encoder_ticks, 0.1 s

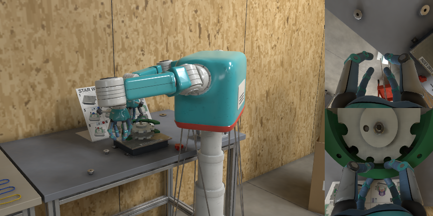R joints 75 27 -74 93 78 -87 66, 430 -52 969, 0 -1 -100, 97 22 0, 36, tips 0 -23 121, 24 0 121, 0 26 122, -26 0 122. L joints 63 73 -68 132 -97 83 38, 332 271 1000, -1 0 -100, 82 -57 0, 38, tips 0 25 123, 26 0 123, 0 -26 123, -25 0 123. Torso joints 535. Base. Camera -331 1520 1494, 34 -90 -25, -94 -35 0
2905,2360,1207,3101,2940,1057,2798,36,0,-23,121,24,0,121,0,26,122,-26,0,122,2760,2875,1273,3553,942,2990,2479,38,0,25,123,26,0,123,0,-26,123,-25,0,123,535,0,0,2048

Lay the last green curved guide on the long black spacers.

2902,2359,1205,3098,2937,1061,2796,21,0,2,106,-13,0,95,0,-13,95,13,0,95,2760,2875,1273,3553,942,2990,2479,38,0,26,123,26,0,123,0,-26,123,-26,0,123,535,0,0,2048
